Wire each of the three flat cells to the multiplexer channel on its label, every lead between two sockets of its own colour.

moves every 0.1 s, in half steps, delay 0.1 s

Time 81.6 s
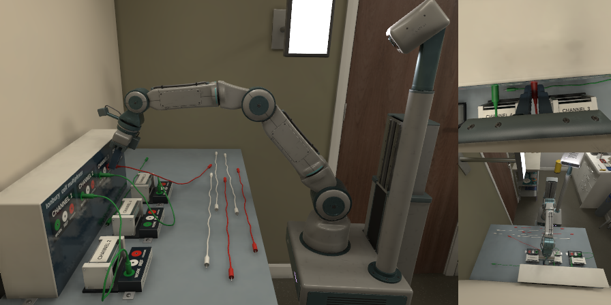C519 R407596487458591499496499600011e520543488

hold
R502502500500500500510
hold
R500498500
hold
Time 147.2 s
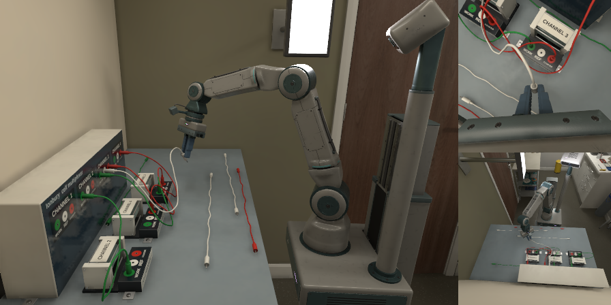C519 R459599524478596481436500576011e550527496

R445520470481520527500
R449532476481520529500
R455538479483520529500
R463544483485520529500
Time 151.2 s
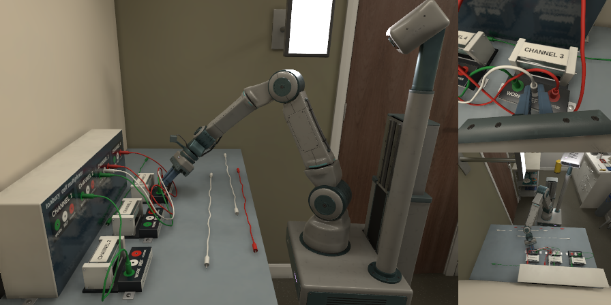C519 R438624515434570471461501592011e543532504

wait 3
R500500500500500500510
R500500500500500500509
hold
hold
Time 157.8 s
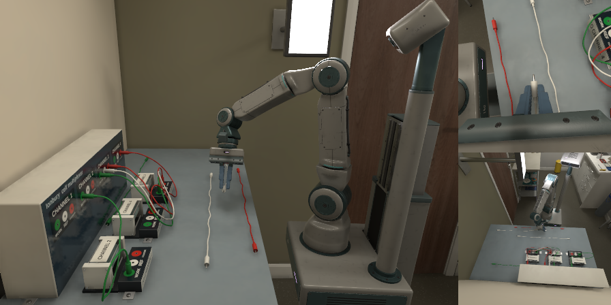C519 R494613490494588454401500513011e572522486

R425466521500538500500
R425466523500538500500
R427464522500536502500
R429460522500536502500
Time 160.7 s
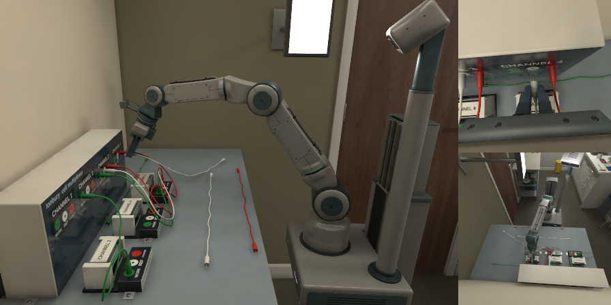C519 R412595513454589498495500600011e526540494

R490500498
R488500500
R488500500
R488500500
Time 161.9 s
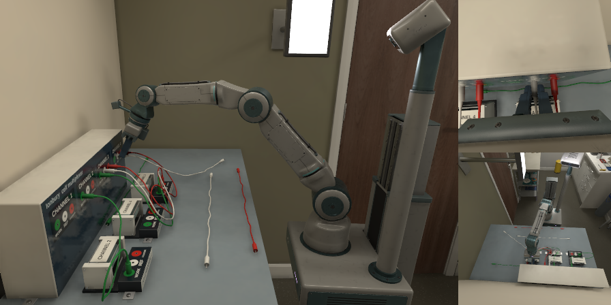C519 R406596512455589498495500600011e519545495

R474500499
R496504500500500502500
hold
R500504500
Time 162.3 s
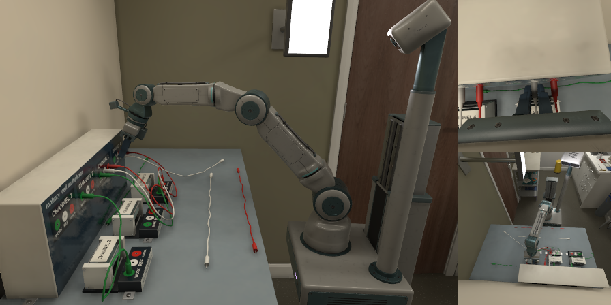C519 R406596512457590498495500600011e517546495

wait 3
R500504500
hold
hold
R500504500500500500510
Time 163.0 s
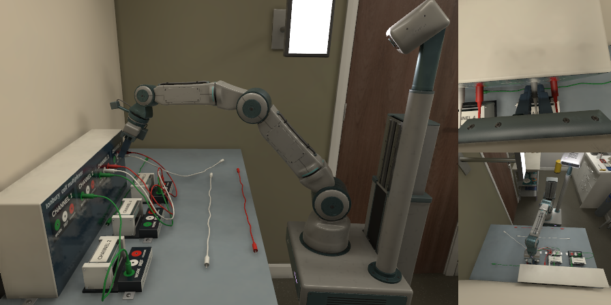C519 R406596512455590498495500600011e518546495

hold
hold
hold
R508490500500500498500
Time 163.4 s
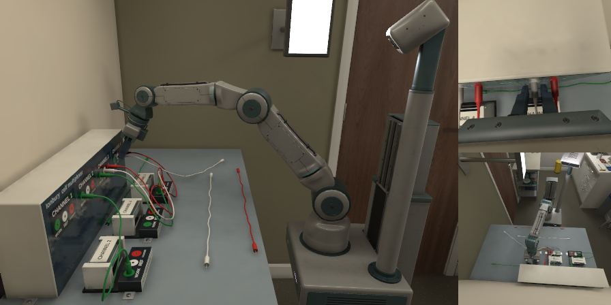C519 R406596512455590498495500600021e518546495

R520474501500498496500
R536458509500494492500
R555454524501486484500
R567462542503480478500
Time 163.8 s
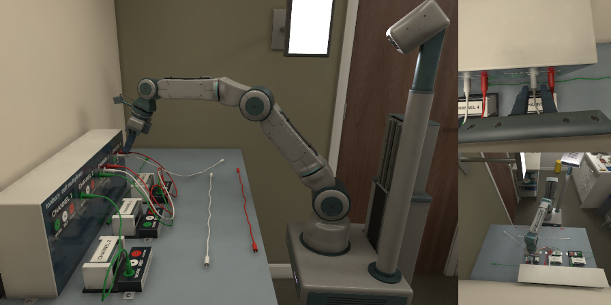C519 R411590514460591497491500600021e520544495

R572478558503478474500
R574492568505478470500
R571506576507476470500
R571512578509476470500
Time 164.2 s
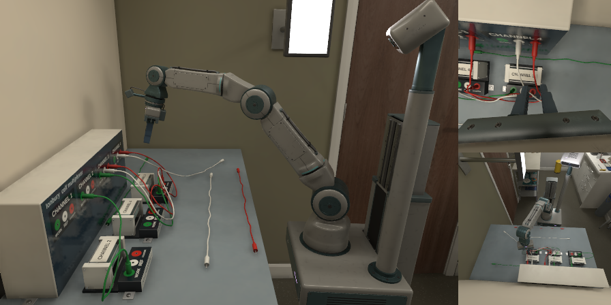C519 R427586526479598495475500597021e522544501

R571518578509476470500
R569520576511476472500
R569524576513476474500
R569526576513476474500
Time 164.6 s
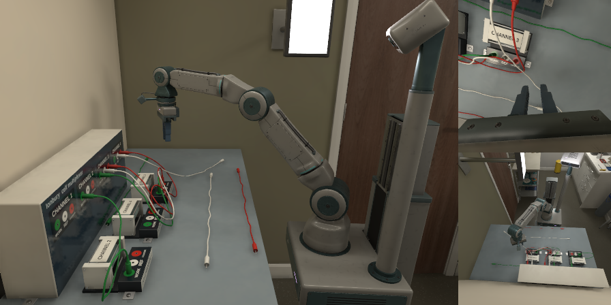C519 R442590543500600500458500591021e521546507

R567528576515476473500
R565532578515476473500
R563532576517476475500
R563534576519476475500
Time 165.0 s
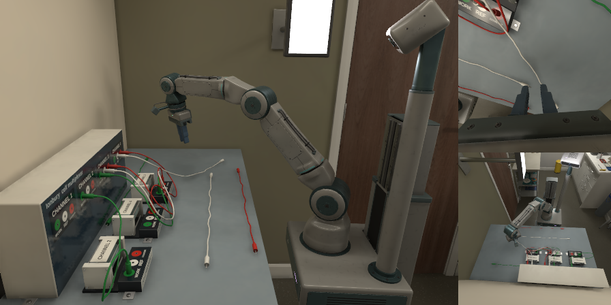C519 R456596559518598512442500582021e523546510

R563534576519476477500
R560538574521476479500
R558542574521476479500
R554544570523476479500
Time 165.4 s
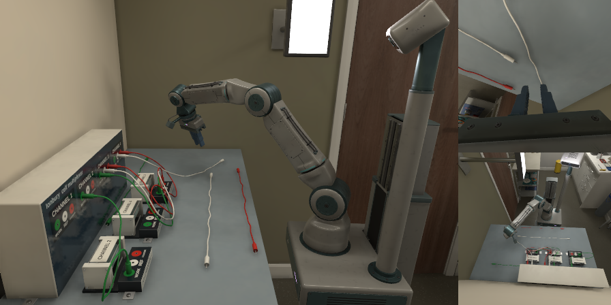C519 R468603574529592528430500571021e526544511

R554546572523476481500
R550548566523476483500
R544552563524478485500
R532550551520480487500
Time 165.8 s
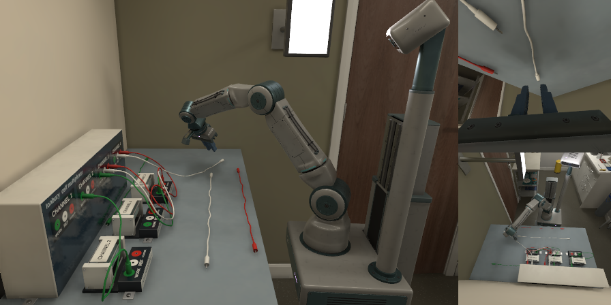C519 R481615591535579551417500556021e528542510

R521544535516484489500
R511530520512490494500
R504514508
hold
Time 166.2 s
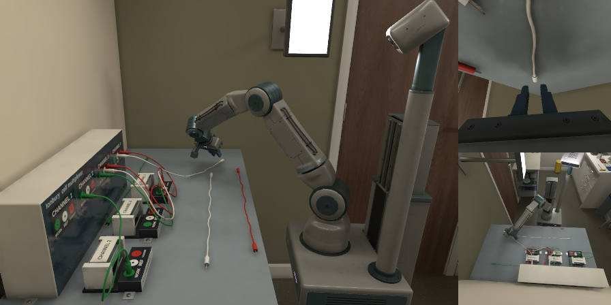C519 R485623597534571562412501547021e527543510

hold
R500500500
R504508508
R513522520
R517532529
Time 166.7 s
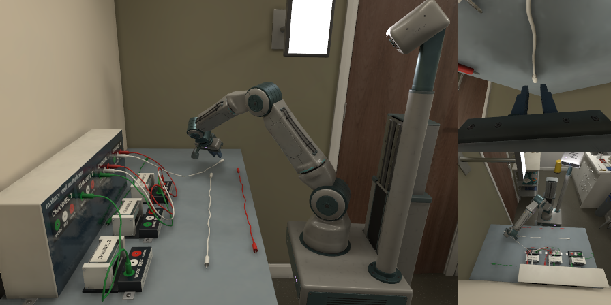C519 R486624598534571562412500547021e527543510

R517534531
R515530526
R511522518
R506516512500500500495
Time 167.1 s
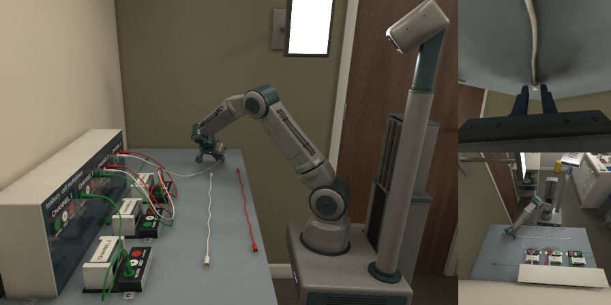C519 R489631604534571562412501548021e525546514

R502510506
R502504504
hold
R500500500
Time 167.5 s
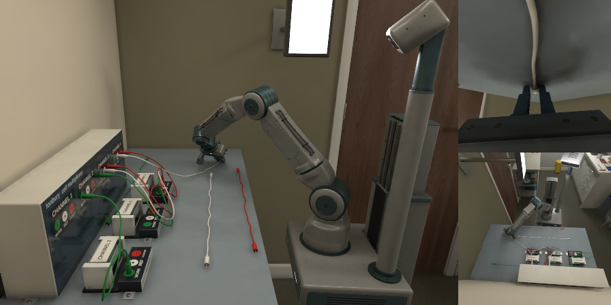C519 R490633606534571562412500548015e525547515

R500500500500500500485
hold
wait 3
R500498500
R500494498
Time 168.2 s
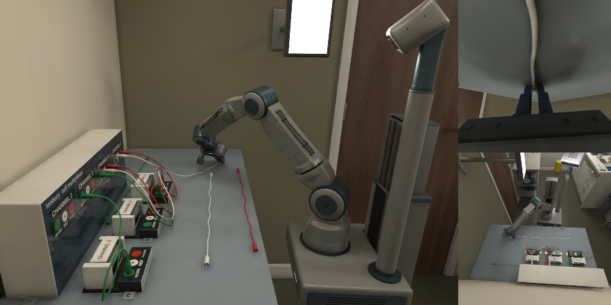C519 R490633606534571562412500548011e525547515

R498482494
R496470490
R496456488
R496450486
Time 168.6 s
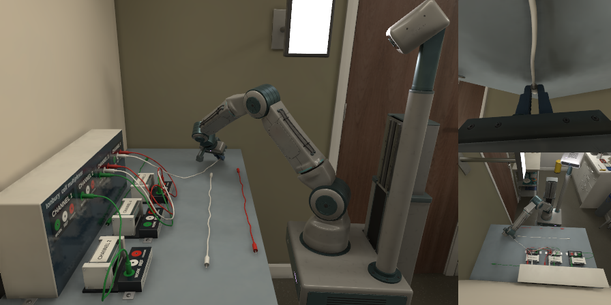C519 R490628604534571562412500548011e526545514

R498466490
R500488498
hold
hold
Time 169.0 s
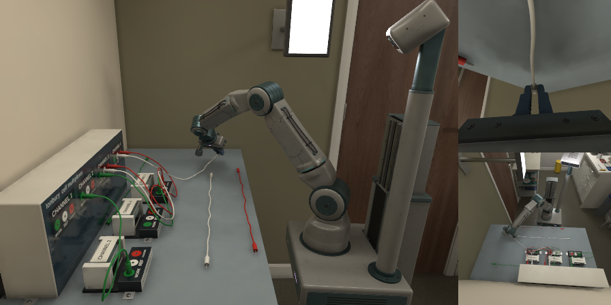C519 R489622603534571562412501548011e528543512

hold
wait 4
R500484488494506504500
R495468470490514506500
R490464444484520511500
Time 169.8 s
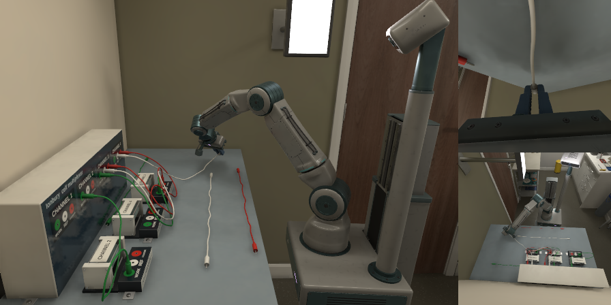C519 R489621602534572560413500549011e529542512

R483476421480524513500
R481480409480528515500
R479486403480528515500
R477488403481528517500
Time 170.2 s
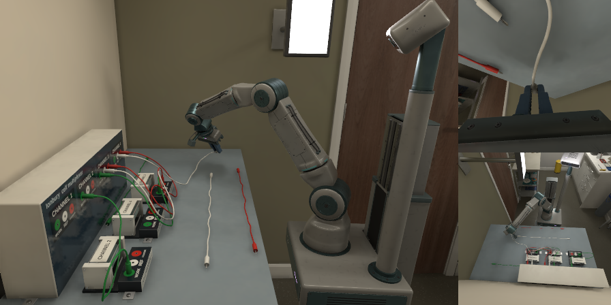C519 R486615587536582545423500563011e531539509

R477486403481528519500
R477482403483528519500
R477480403483528519500
R477478405485528521500
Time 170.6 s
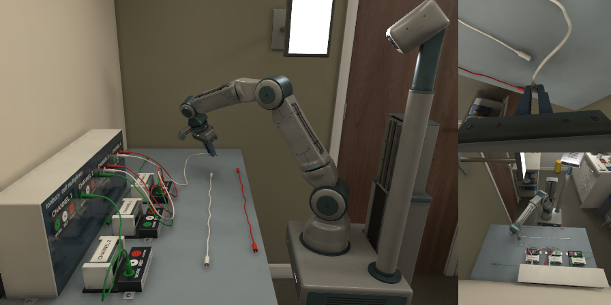C519 R481612566532591526437500578011e535536505

R475474407487528520500
R475470407487528522500
R475470409487528522500
R477466411489526524500
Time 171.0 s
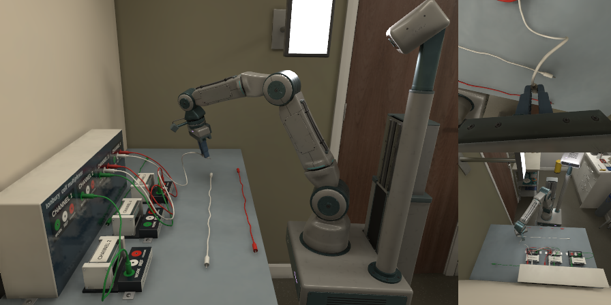C519 R475606546521597511455500589011e540532499

R475464411491526524500
R475462413491528524500
R473464415493528524500
R473466413495528524500
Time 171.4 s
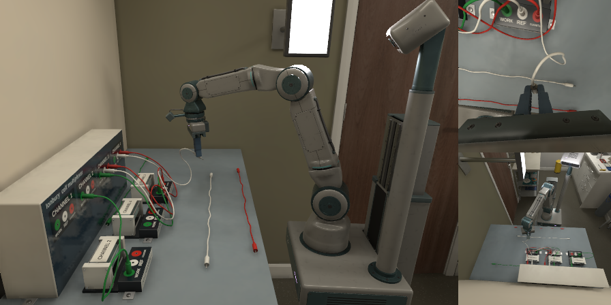C519 R470598526504600501474500597011e549527493

R473468413495528524500
R473472413497526526500
R473476413499526526500
R473480411501528526500
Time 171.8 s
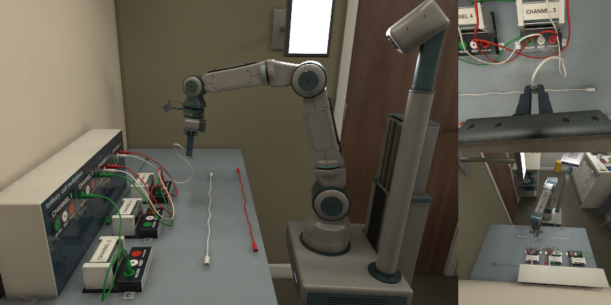C519 R464592508486599499495500600011e558524487

R473486411501528524500
R473494411501528524500
R471502411503528526500
R473512413505528526500
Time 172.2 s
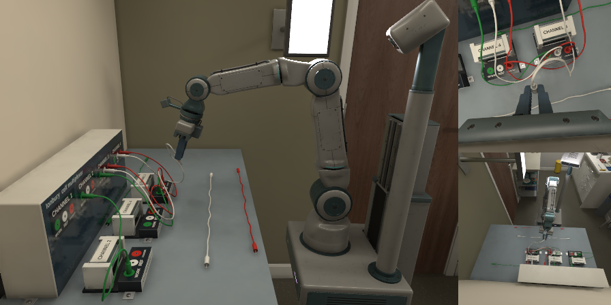C519 R458589488469595505516500599011e564522483

R473518415507528526500
R473528421509528524500
R470538427509528524500
R468552439509528524500
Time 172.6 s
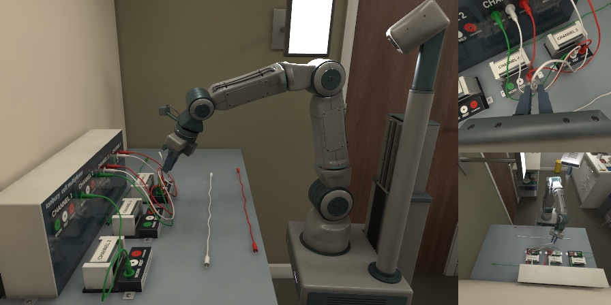C519 R452593470454587518536499593011e563523479

R466564453511528524500
R465574477511526522500
R468578497511522518500
R476566511508516514500
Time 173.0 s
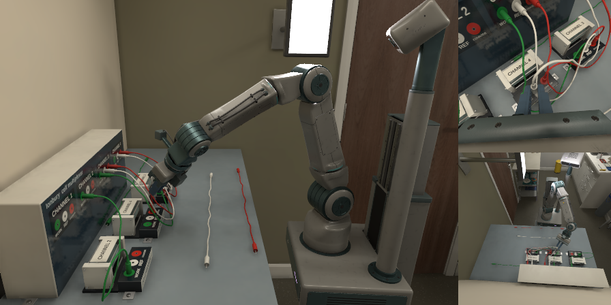C519 R445606459446577535554499584011e551526472

R484550513504510508500
R492528510502504504500
hold
R500500500
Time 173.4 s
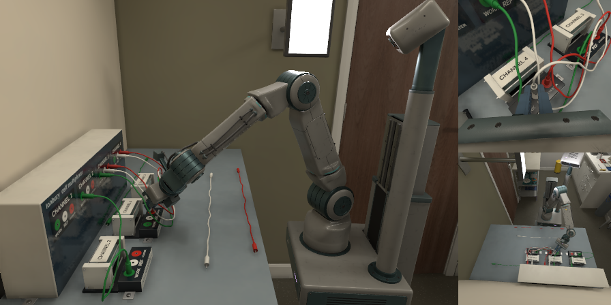C519 R441617462444571542560500580011e544530467

hold
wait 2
R500502500
R500506502500500504500
R502510502
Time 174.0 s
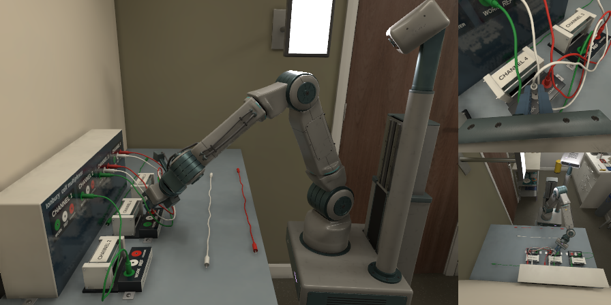C519 R441618462444571542560500580011e544530467

R502510500
R500510500
R500512500
R500512502
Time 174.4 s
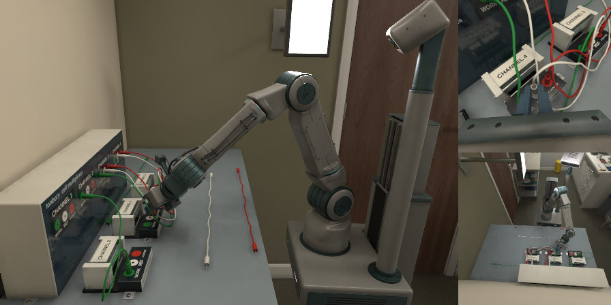C519 R441620462443570542560501580011e543530466

R500512500
R500512500
R500514500
R500516500
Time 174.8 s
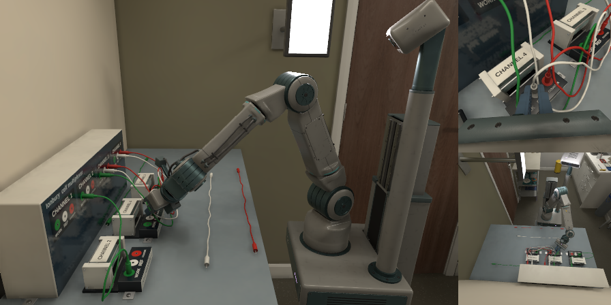C519 R441622462442570543560501580011e542531466

R500518500
R500520500
R500524500
R500528500498500498500
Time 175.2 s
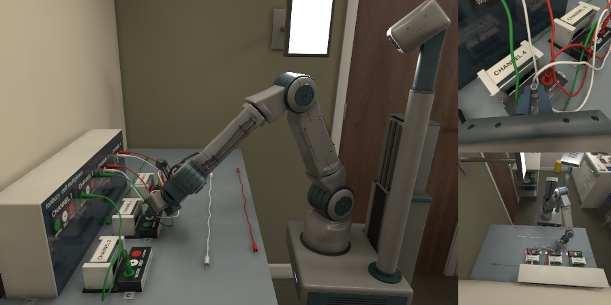C519 R441623462442569543560501580011e542531465

R500526500
R500530500
R498502500500500500500
hold
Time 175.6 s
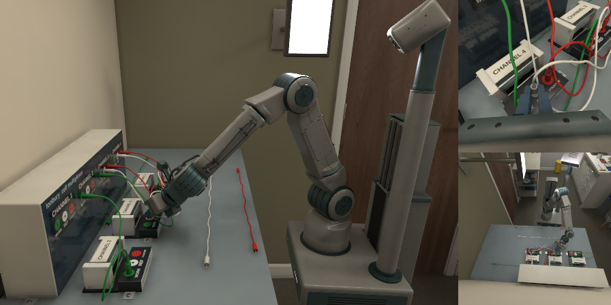C519 R441624462441568543560502580011e541532464

hold
hold
hold
R498500500
hold
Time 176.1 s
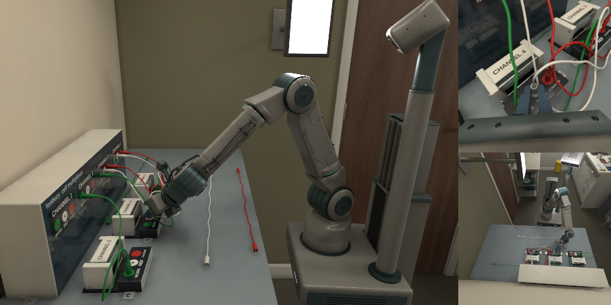C519 R441624462441568543560501580011e541531465

hold
R498500500500500500510
R498500500500500500509
R500500500
hold
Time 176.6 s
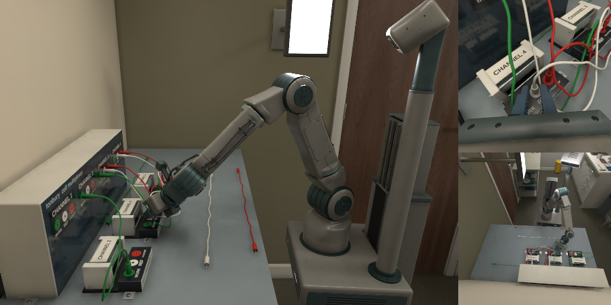C519 R441624462441568543560501580020e541532465

R508492494498498498500
R518478485498494496500
R529458479496486494504
R537444473492478490500
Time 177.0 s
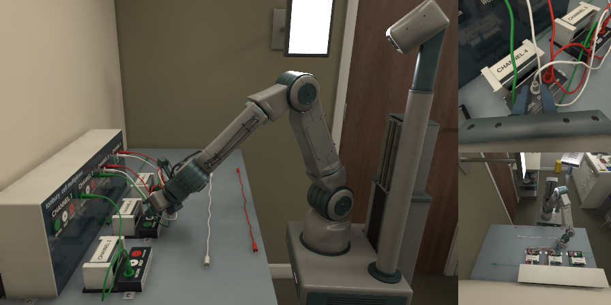C519 R443620459441570541558501582022e544530466

R539436477489472484506
R534434489491468480500
R524434505491466480504
R513436522491466480500
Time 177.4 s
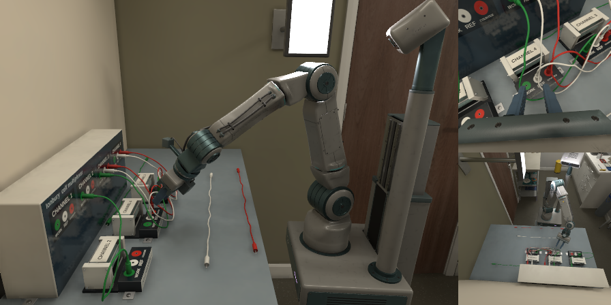C519 R451607456443579523539501592034e557525473

R503442536493466480500
R495450544495466480500
R490454550497466480500
R486460554499466480500
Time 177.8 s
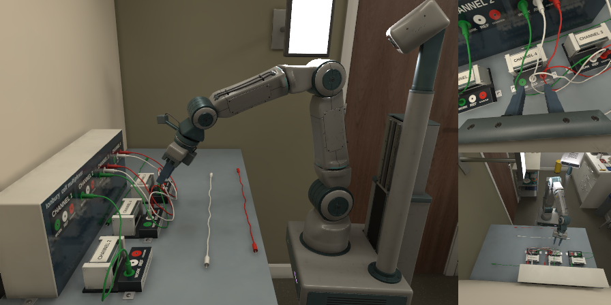C519 R451596463450586508519502598034e564523479

R484466559499464480500
R484470561499464480500
R482474563501466478500
R480478565503466480500
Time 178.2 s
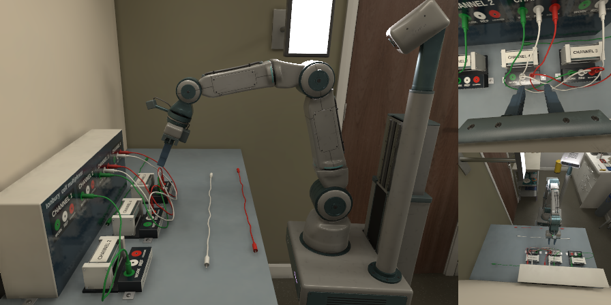C519 R448587477465593494490502600034e558524483

R480480569505466480500
R482482571507466480500
R480488571507466482500
R480492571509466482500
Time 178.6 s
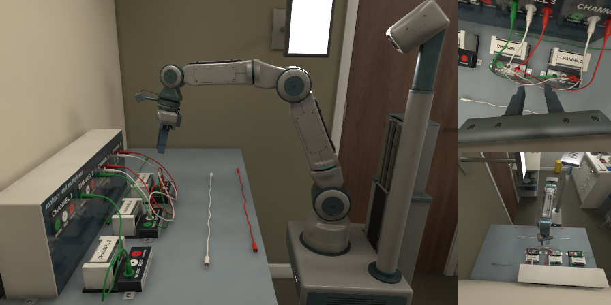C519 R444582492481598491466502594034e545528488

R480494575512466486500
R477496577514466490500
R477498579516466493500
R475502577520466497500
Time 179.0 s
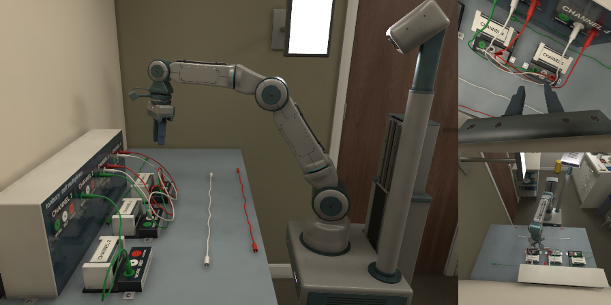C519 R439581508493600496443499582034e531536494

R474506575522468501500
R476506571524470503500
R478508569524470501500
R478508567524470499500
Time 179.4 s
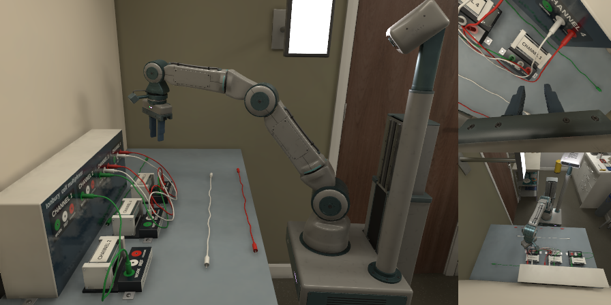C519 R434582524492599511425487565034e524541498

R478512567526470497500
R478512565526470495500
R480514565526472493500
R480516565526472491500
